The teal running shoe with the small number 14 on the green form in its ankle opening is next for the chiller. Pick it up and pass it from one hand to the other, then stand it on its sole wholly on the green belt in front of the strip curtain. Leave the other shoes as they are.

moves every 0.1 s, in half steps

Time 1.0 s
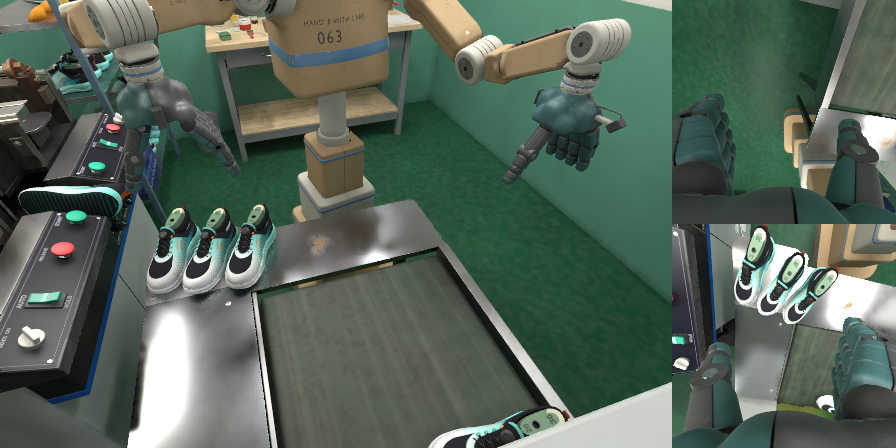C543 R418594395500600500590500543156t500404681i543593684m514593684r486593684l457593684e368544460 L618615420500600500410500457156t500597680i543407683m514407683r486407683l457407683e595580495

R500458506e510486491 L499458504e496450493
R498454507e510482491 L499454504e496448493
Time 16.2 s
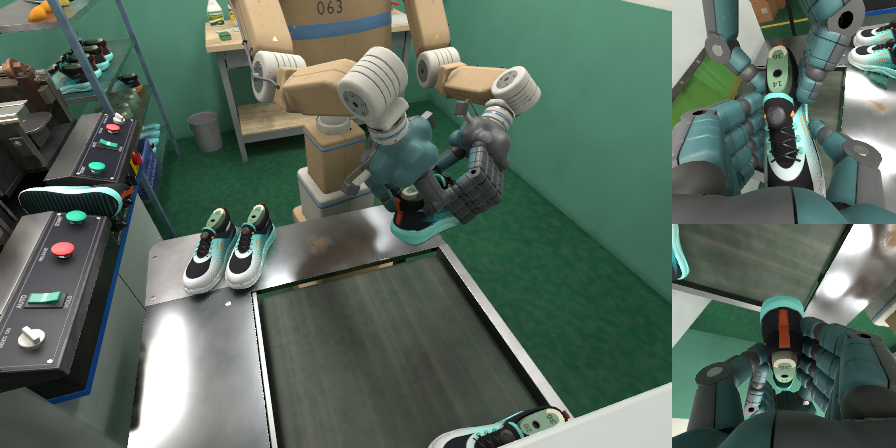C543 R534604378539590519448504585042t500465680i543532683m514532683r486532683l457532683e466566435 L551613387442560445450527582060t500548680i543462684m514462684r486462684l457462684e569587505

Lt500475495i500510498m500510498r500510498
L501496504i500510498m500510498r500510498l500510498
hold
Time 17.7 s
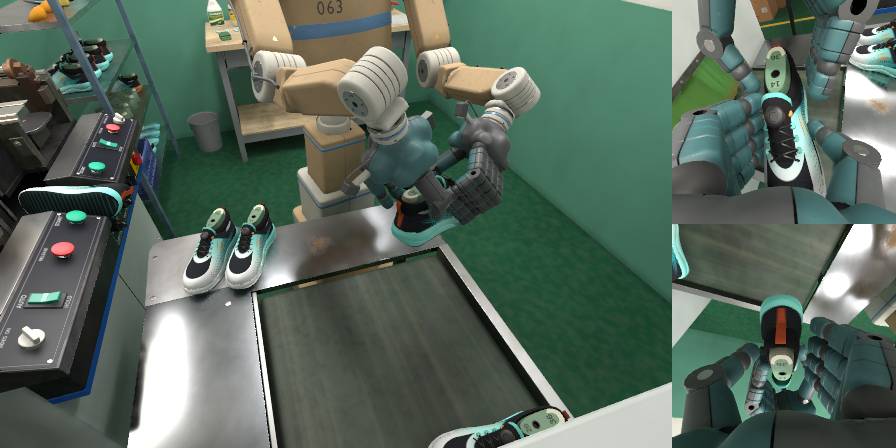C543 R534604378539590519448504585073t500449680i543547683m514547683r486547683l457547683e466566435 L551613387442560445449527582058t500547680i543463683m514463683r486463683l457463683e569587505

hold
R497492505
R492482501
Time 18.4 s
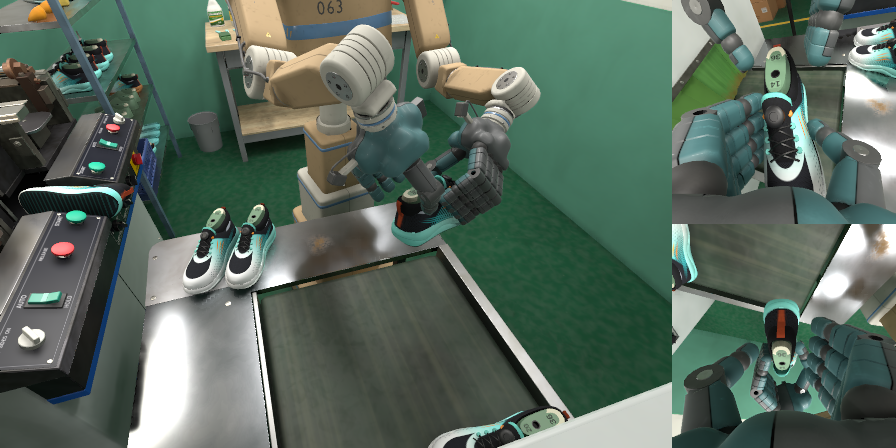C543 R528595375539590519448505585073t500449680i543548683m514548683r486548683l457548683e461562432 L551613387442560445449527582058t500547680i543463683m514463683r486463683l457463683e569587505

R451454480
R464466486
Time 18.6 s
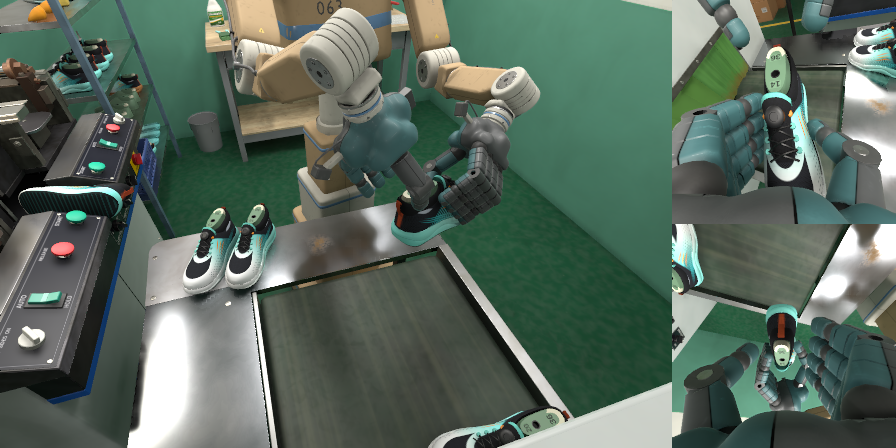C543 R522590372539590519448505585073t500449680i543548683m514548683r486548683l457548683e458559430 L551613387442560445449527582058t500547680i543463683m514463683r486463683l457463683e569587505

R481478493
R494488500
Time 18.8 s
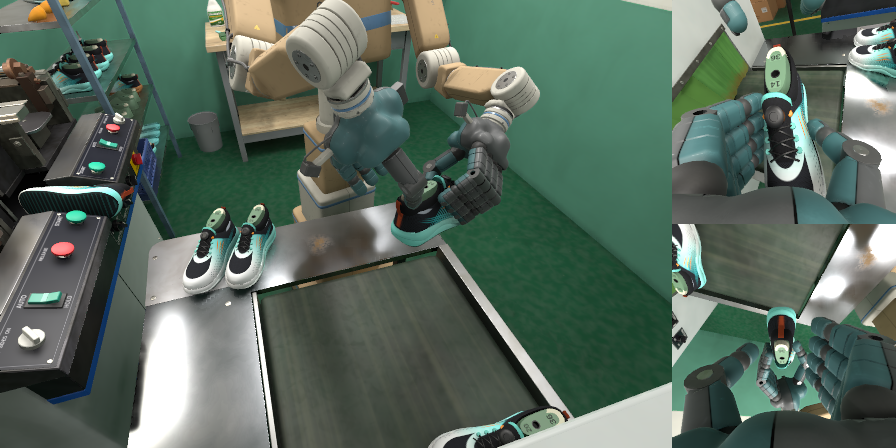C543 R519588371539590519448505585073t500449680i543548683m514548683r486548683l457548683e457557428 L551613387443560444449527582058t500547680i543463683m514463683r486463683l457463683e569587505

hold
R500496506
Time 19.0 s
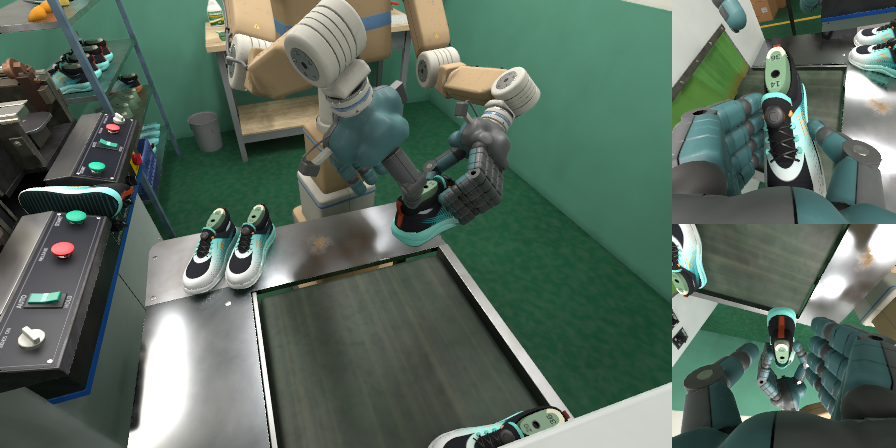C543 R519588370539590519448504585073t500449680i543548683m514548683r486548683l457548683e457557428 L551613387442560444449527582058t500547680i543463683m514463683r486463683l457463683e569587505

hold
hold
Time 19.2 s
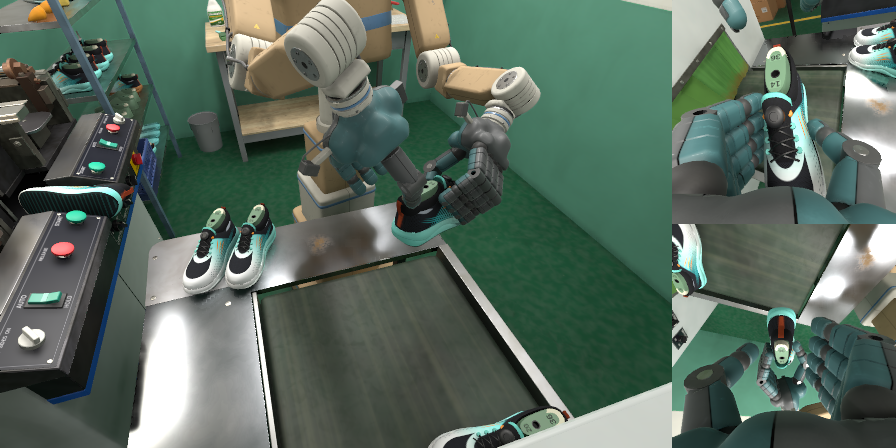C543 R519588370539590519448504585073t500449680i543548683m514548683r486548683l457548683e456557428 L551613387442560445449527582058t500547680i543463683m514463683r486463683l457463683e569587505

hold
R501496508
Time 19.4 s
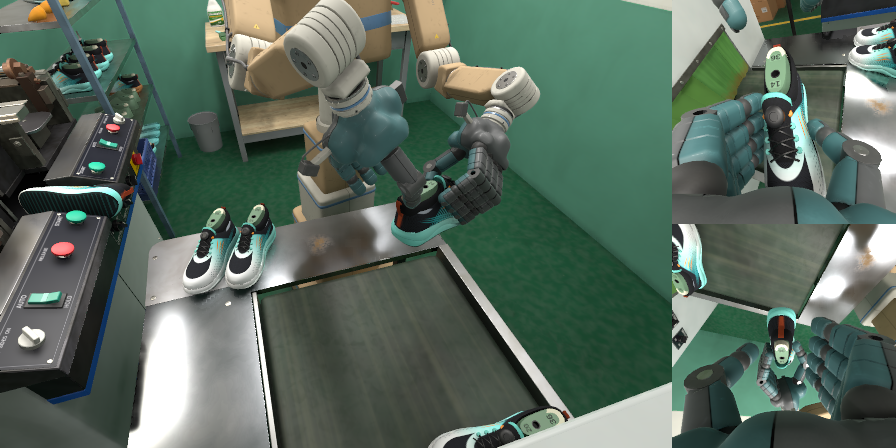C543 R519588370539590519448504585073t500449680i543548683m514548683r486548683l457548683e456557428 L551613387442560445449527582058t500547680i543463683m514463683r486463683l457463683e569587505

hold
hold
hold
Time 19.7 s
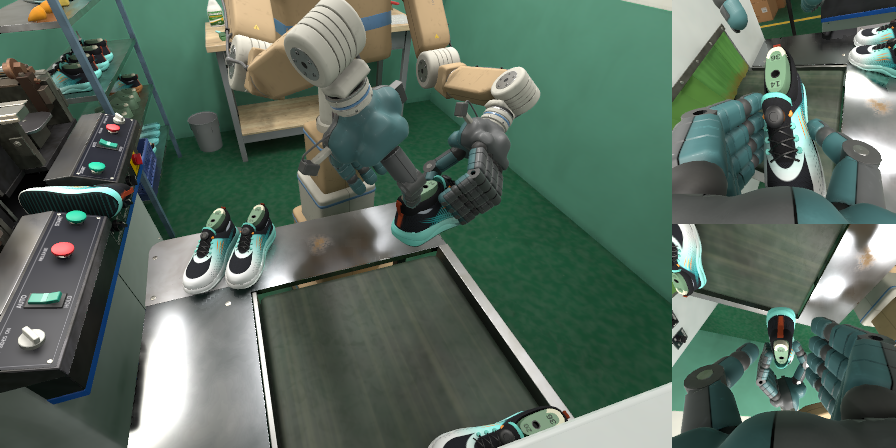C543 R519588371539590519448504585073t500449680i543548683m514548683r486548683l457548683e456557428 L551613387442560445449527582058t500547680i543463683m514463683r486463683l457463683e569587505

R500498506
R500504506e511494494 L501502504e508494487
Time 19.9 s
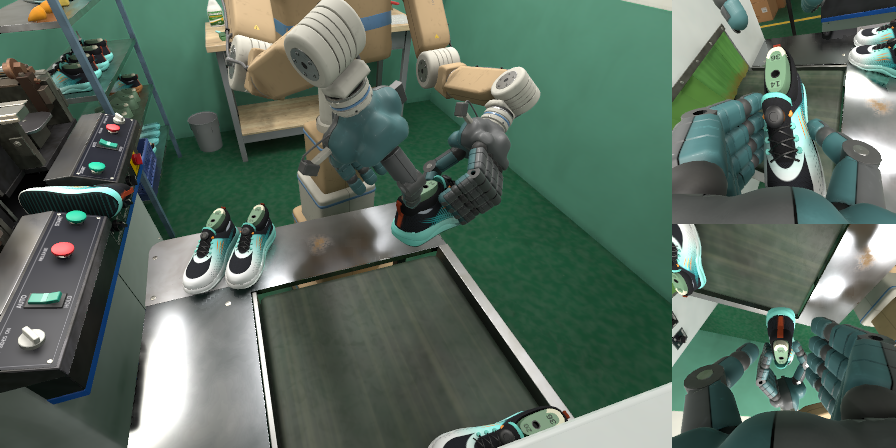C543 R519588371539590519448504585073t500449680i543548683m514548683r486548683l457548683e456557429 L551613387442560444449527582058t500547680i543463683m514463683r486463683l457463683e569587505

R501514504e511504494 L501512504e508506487
R501526504e511516494 L500524506e509518489
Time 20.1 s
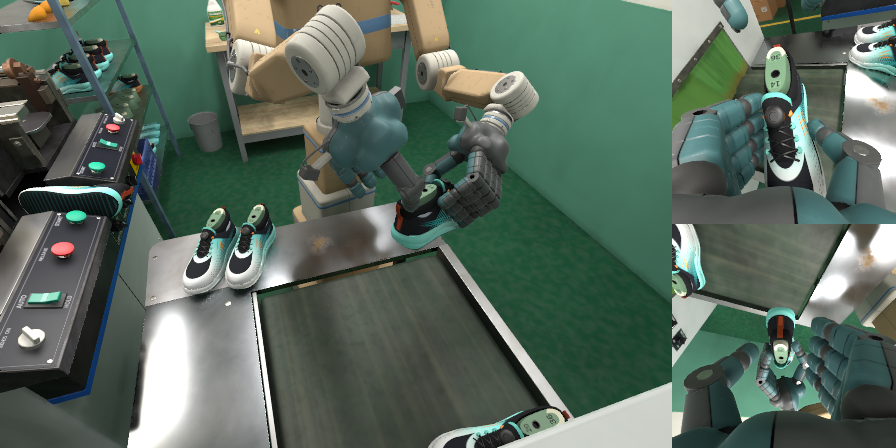C543 R519591371539590519448504585073t500449680i543548683m514548683r486548683l457548683e456559428 L551616387442560445450527582058t500547680i543463683m514463683r486463683l457463683e569589505

R501534504e511524494 L499532504e507526489
R500542506e510530497 L499540504e507530489
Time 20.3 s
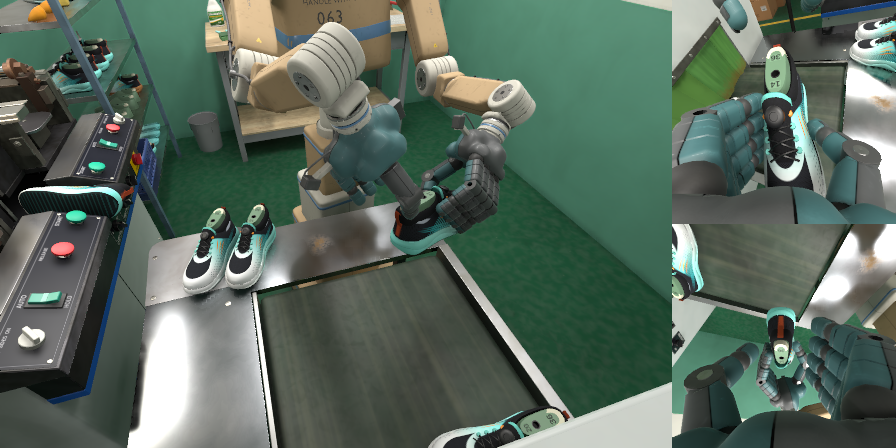C543 R519596371539590519448504585073t500449680i543548683m514548683r486548683l457548683e456563428 L551621387442560445450527582058t500547680i543463683m514463683r486463683l457463683e569593505

R500548506e510532497 L500544506e507530489
R500542506e511530496 L502538506e507528489
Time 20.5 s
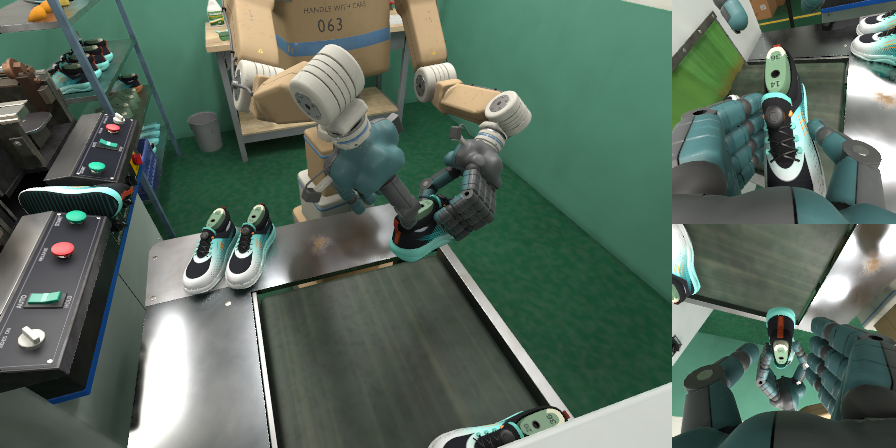C543 R519602371539590519448504585073t500449680i543548683m514548683r486548683l457548683e456568429 L551627387442560445450527582058t500547680i543463683m514463683r486463683l457463683e569598505

R502534506e511526494 L502534506e509528489
R501530504e511524494 L501530504e508528487
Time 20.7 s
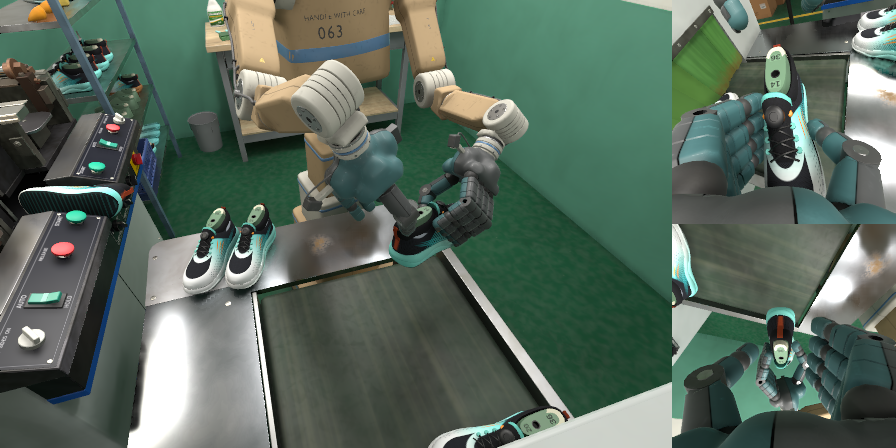C543 R519606371539590519448504585073t500449680i543548683m514548683r486548683l457548683e456573429 L551631387442560445450527582058t500547680i543463683m514463683r486463683l457463683e569602505

R501534504e511526494 L499532504e508530487
R499538504e511528494 L499534504e509530489
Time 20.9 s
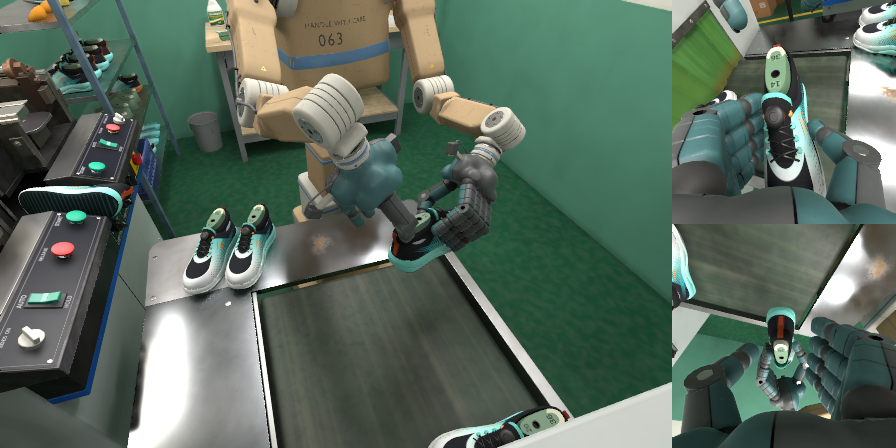C543 R519610371539590519448504585073t500449680i543548683m514548683r486548683l457548683e456577429 L551635387442560445450527582058t500547680i543463683m514463683r486463683l457463683e569607505

R499538504e509530495 L499536504e507530489
R499534504e511528494 L501532504e509530489
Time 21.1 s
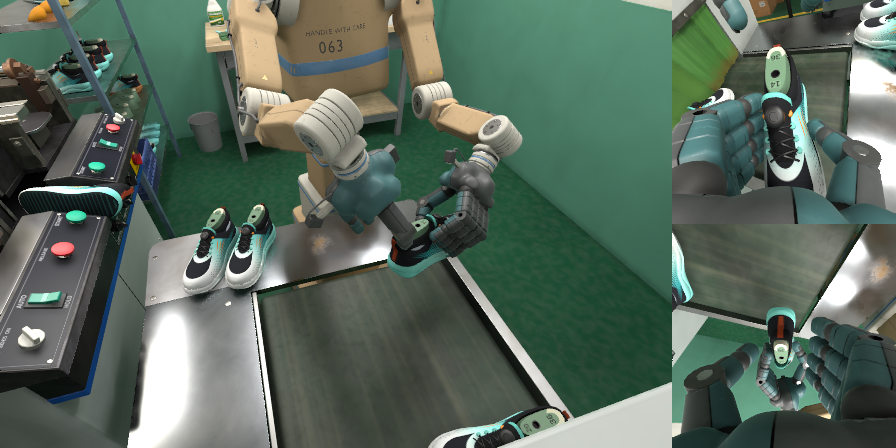C543 R519615371539590519448504585073t500449680i543548683m514548683r486548683l457548683e456582429 L551640387442560445450527582058t500547680i543463683m514463683r486463683l457463683e569611505

R500536506e511530494 L502532506e509532489
R502536506e511530494 L502534506e509532489
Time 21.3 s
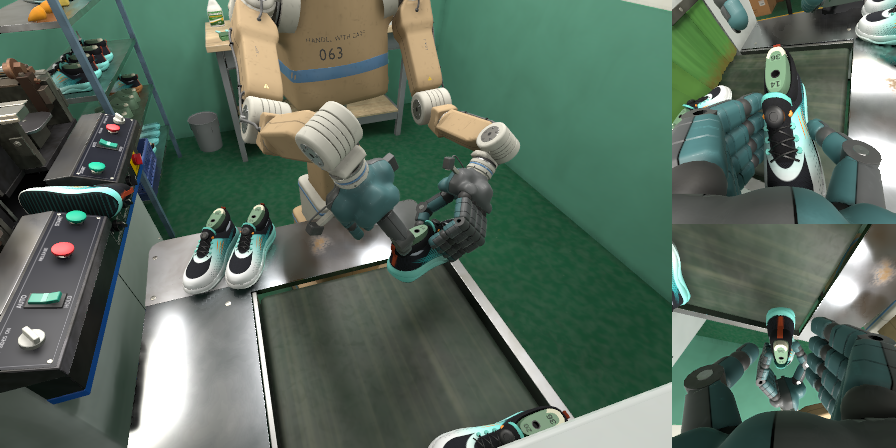C543 R519619371539590519448504585073t500449680i543548683m514548683r486548683l457548683e456587429 L551644387442560445450527582058t500547680i543463683m514463683r486463683l457463683e569616505

R502538506e511530494 L500536506e507532489
R501536504e511528494 L499534504e507530489
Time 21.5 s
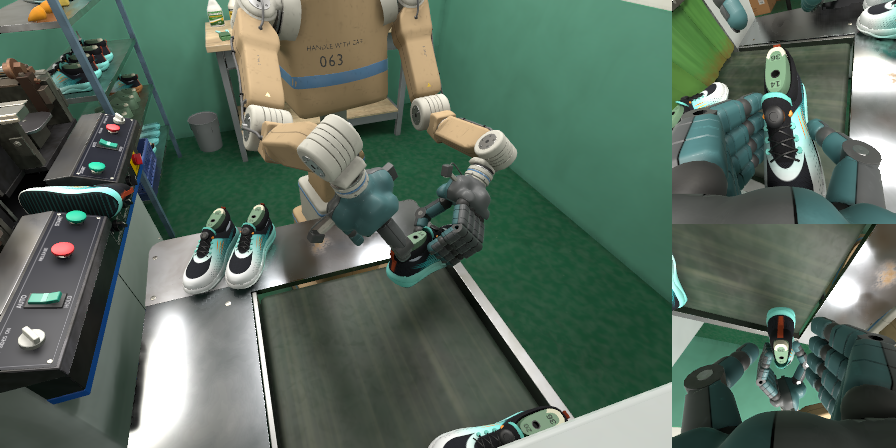C543 R519624371539590519448504585073t500449680i543548683m514548683r486548683l457548683e456591428 L551649387442560445449527582058t500547680i543463683m514463683r486463683l457463683e569621505

R499536504e509530495 L499534504e507530489
R499536504e509530495 L501534504e509530489
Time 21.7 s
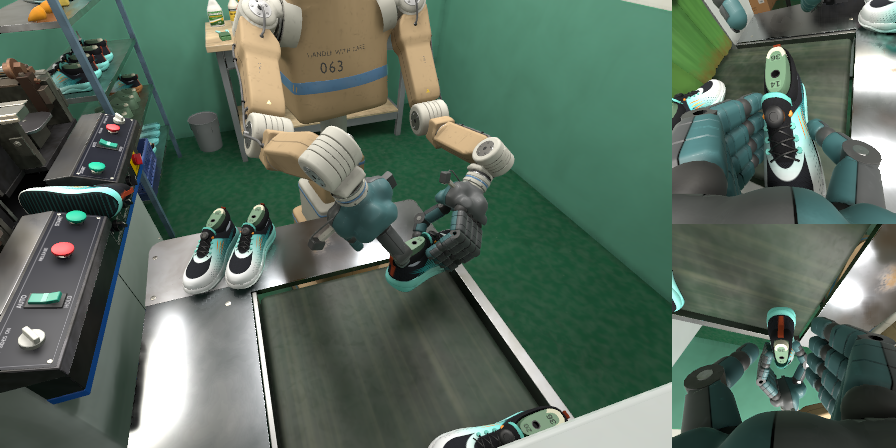C543 R519629371539590519448505585073t500449680i543548683m514548683r486548683l457548683e456596428 L551654387442560445450527582058t500547680i543463683m514463683r486463683l457463683e569625505

R499536504e509530495 L501532504e509532489
R501536504e511530494 L501532504e509532489
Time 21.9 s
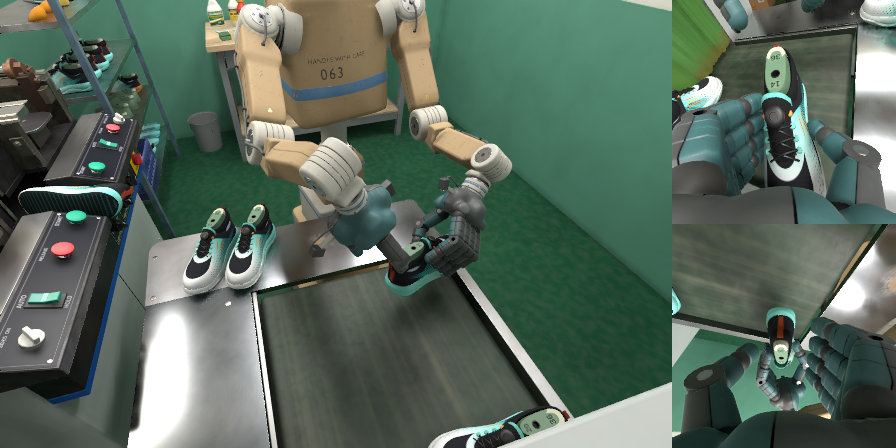C543 R519633371539590519448505585073t500449680i543548683m514548683r486548683l457548683e456601428 L551658387442560445449527582058t500547680i543463683m514463683r486463683l457463683e569630505

R502534506e511530494 L499532504e507532489
R500528506e508528493 L499528504e509532489
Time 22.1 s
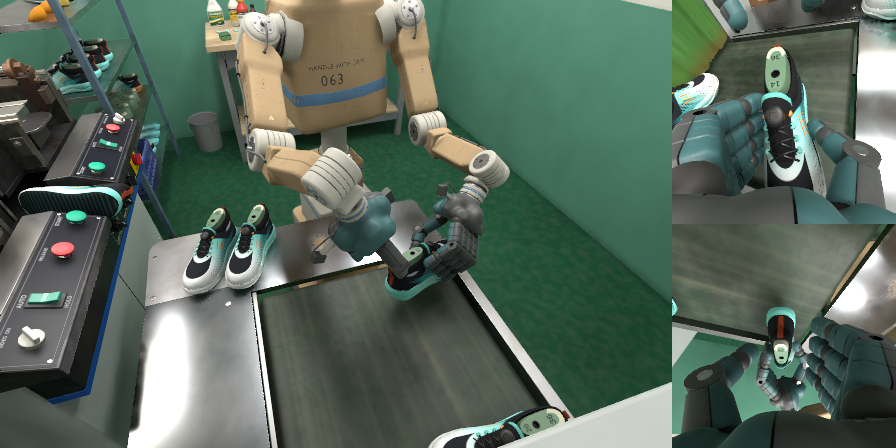C543 R519637371539590519448504585073t500449680i543548683m514548683r486548683l457548683e456605428 L551662387442560445449527582058t500547680i543463683m514463683r486463683l457463683e569634505

R499518504e508522491 L499516504m500510498l500509499e509526489
R499508504 L501504504e509510489
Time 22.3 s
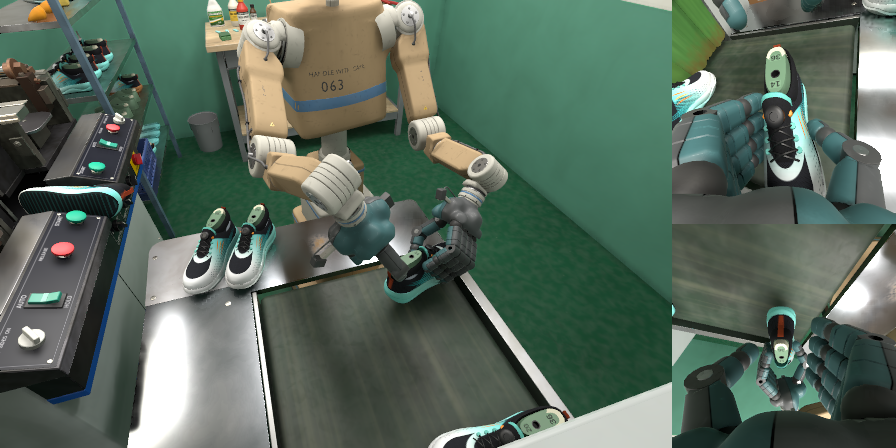C543 R519639371539590519448505585073t500449680i543548683m514548683r486548683l457548683e456609428 L551665387442560445449527582058t500547680i543463683m514463683r486463683l457463683e569639504

R499498504
hold
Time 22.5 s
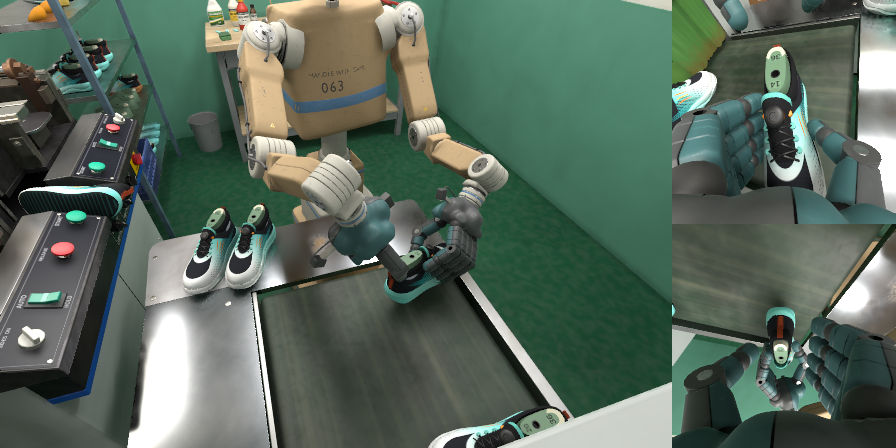C543 R519639371539590519448505585073t500449680i543548683m514548683r486548683l457548683e456610427 L551664387442560444450527582058t500547680i543463683m514463683r486463683l457463683e569639504

L500496506
hold
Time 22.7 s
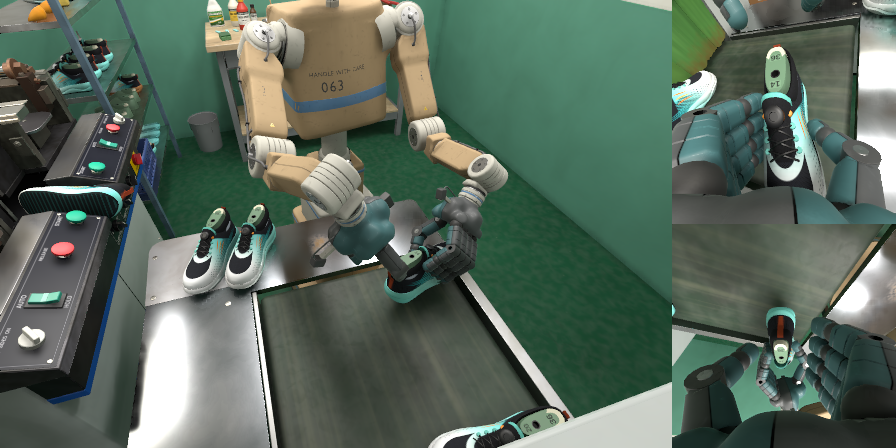C543 R519639371539590519448505585073t500449680i543548683m514548683r486548683l457548683e456609427 L551664387442560444449527582058t500547680i543463683m514463683r486463683l457463683e569639504

hold
L492498494501500502500
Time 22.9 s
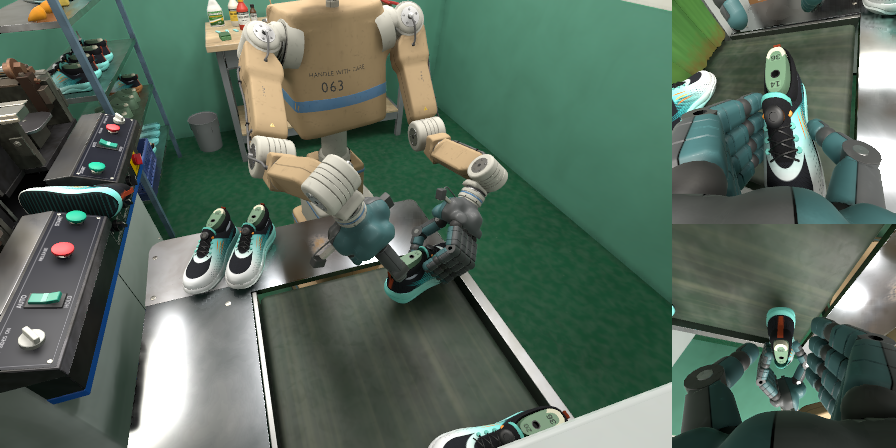C543 R519639371539590519448504585073t500449680i543548683m514548683r486548683l457548683e456609427 L551665387442560445449527582058t500547680i543463683m514463683r486463683l457463683e569639504

L480500483
L465504469503496503500
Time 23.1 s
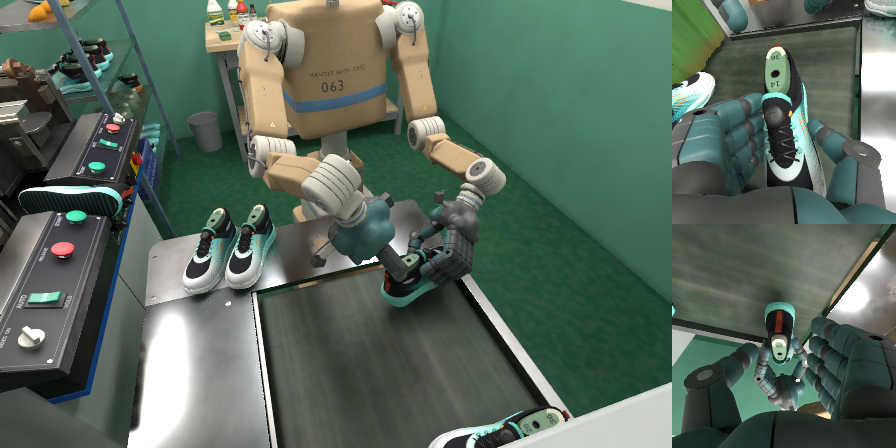C543 R519639371539590519448504585073t500449680i543548683m514548683r486548683l457548683e456609427 L548665384442560445449526582058t500547680i543463683m514463683r486463683l457463683e568638503

L452506457505494503500
L440508446507494502500
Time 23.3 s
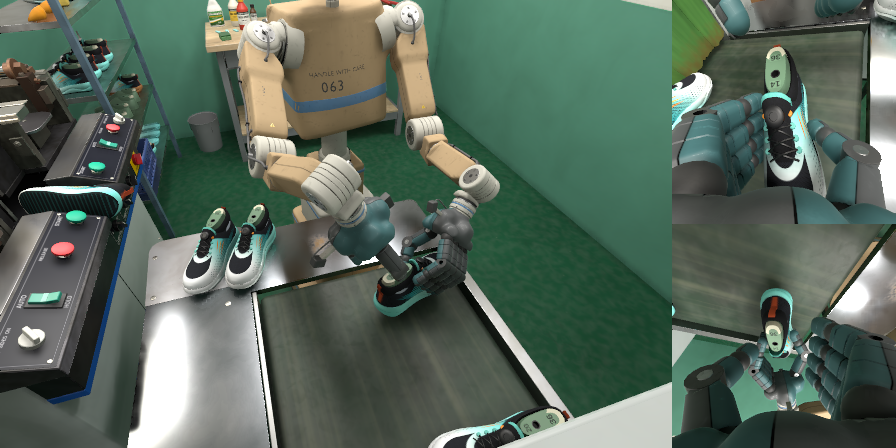C543 R519639371539590519448505585073t500449680i543548683m514548683r486548683l457548683e456610427 L542667378443561445447523581058t500547680i543463683m514463683r486463683l457463683e565635498

L437506441505492503500
L446510450505490503500
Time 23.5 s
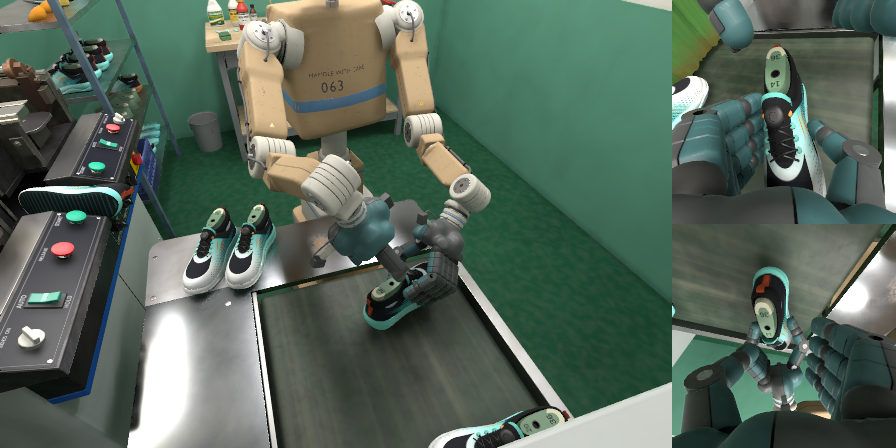C543 R519639371539590519448505585073t500449680i543548683m514548683r486548683l457548683e456610428 L535669371443561445444521581058t500547680i543463683m514463683r486463683l457463683e562629492

L459514463503492503500
L476518483501494502500
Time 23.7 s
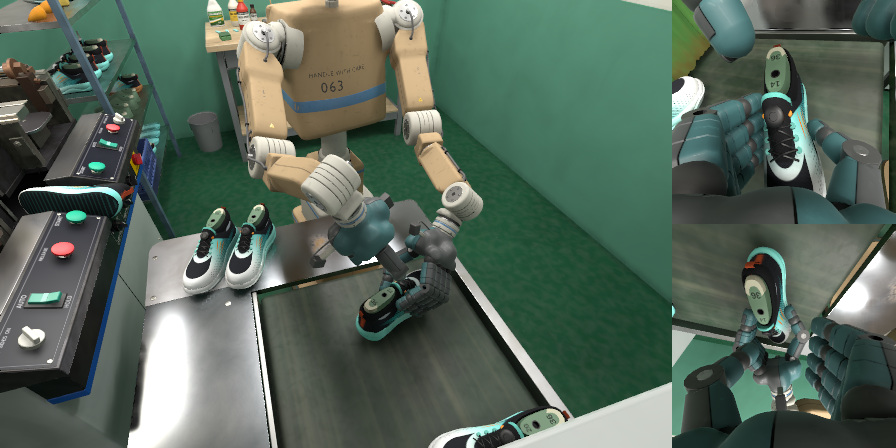C543 R519639371539590519448505585073t500449680i543548683m514548683r486548683l457548683e456610428 L531672367444562445442519580058t500547680i543463683m514463683r486463683l457463683e560624488

L488516495
L497516505500498500500m500511497r500510498
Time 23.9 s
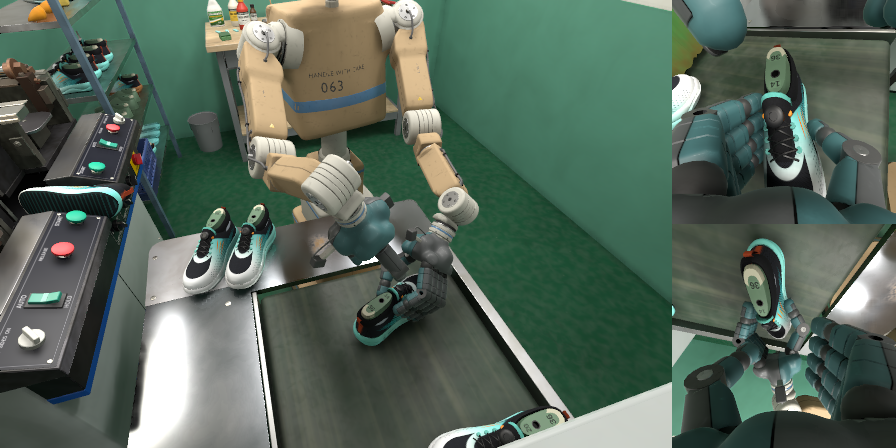C543 R519639371539590519448504585073t500449680i543548683m514548683r486548683l457548683e456610428 L530674366445562444442519579058t500547680i543463683m514463683r486463683l457463683e559623487

L500510506
R501496504 L501504508
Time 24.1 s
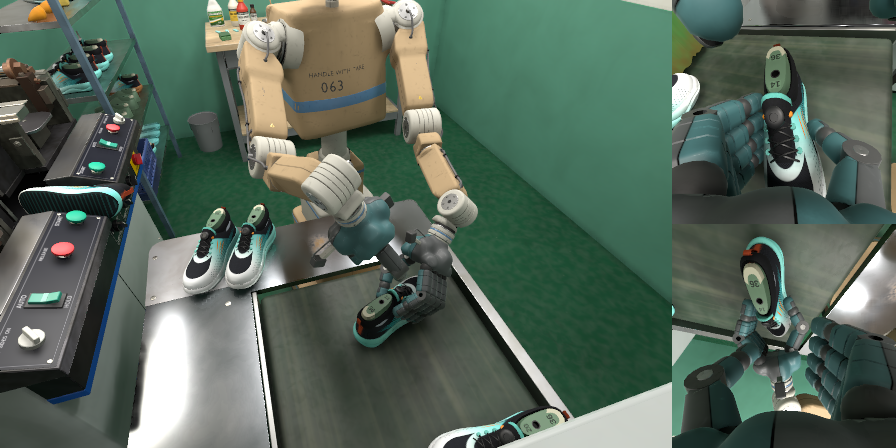C543 R519639371539590519448504585073t500449680i543548683m514548683r486548683l457548683e456610428 L530675366445562444441519579058t500547680i543463683m514463683r486463683l457463683e559622486

hold
hold
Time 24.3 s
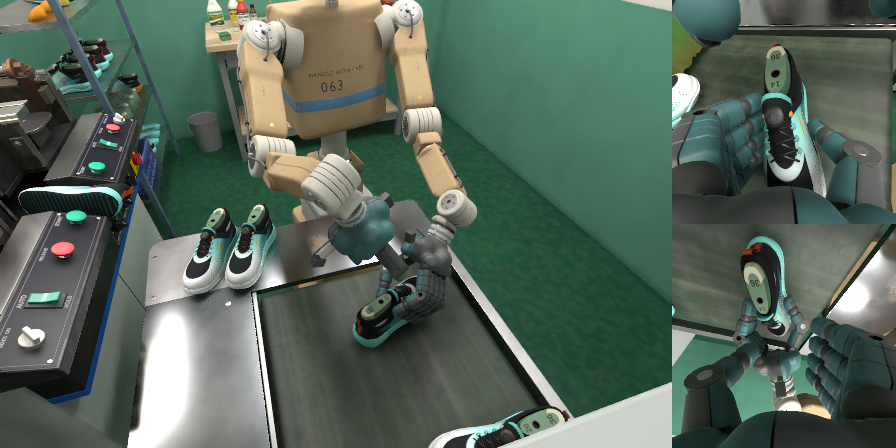C543 R519639371539590519448504585073t500449680i543548683m514548683r486548683l457548683e456609428 L530675366445562444441519579058t500547680i543463683m514463683r486463683l457463683e559622486

hold
Lt500483498i500507499m500509498r500508499l500507499
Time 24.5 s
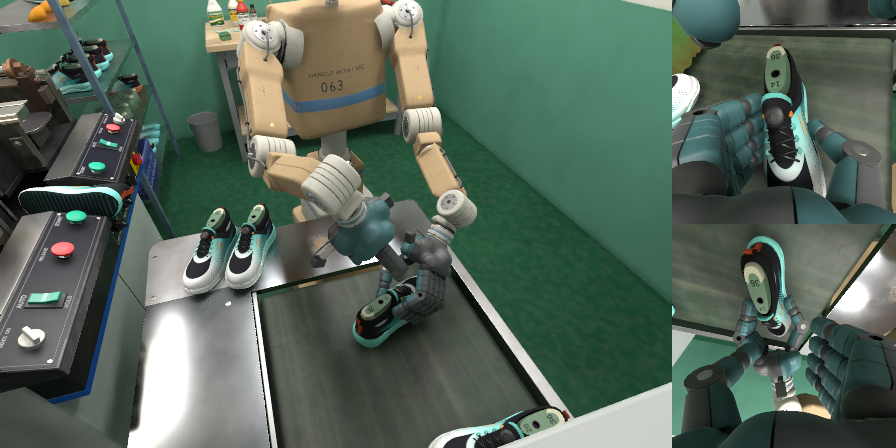C543 R519639371539590519448504585073t500449680i543548683m514548683r486548683l457548683e456609427 L530675365445562444442519579058t500547680i543463683m514463683r486463683l457463683e559622486

Lt500494500i500502500m500503500r500503500l500502500
Lt500501500i500499500m500499500r500499500l500499500
